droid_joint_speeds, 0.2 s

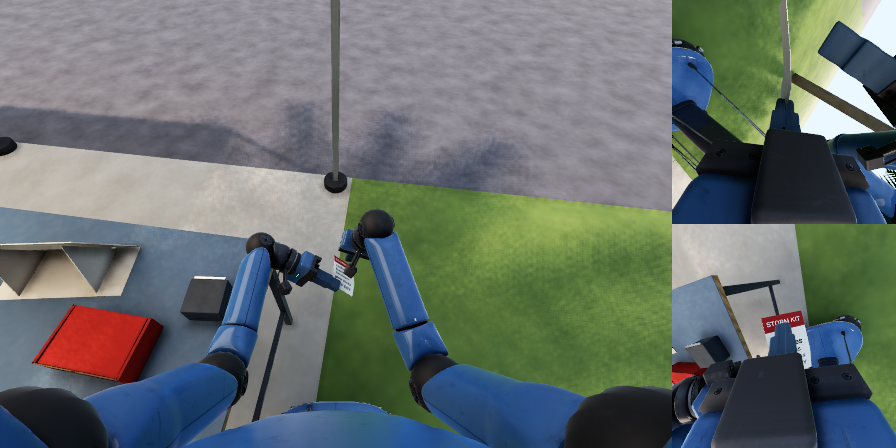R joints -17 12 96 8 -92 31, 532 -40 982, 21 22 -95, -19 -95 -26, 0. L joints -3 12 74 59 -99 0, 451 3 967, -24 -84 -49, 2 -51 86, 0. Torso joints 814. Base. Head 0 54. Camera 98 0 1731, 59 0 -81, 0 -100 0

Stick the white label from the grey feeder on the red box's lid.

[0.00, 0.02, -0.04, 0.00, 0.01, -0.01, 1.00, 0.00, 0.03, -0.05, 0.00, 0.01, -0.01, 1.00, 0.000, -0.107, 0.000, 0.00, 0.00, 0.00]
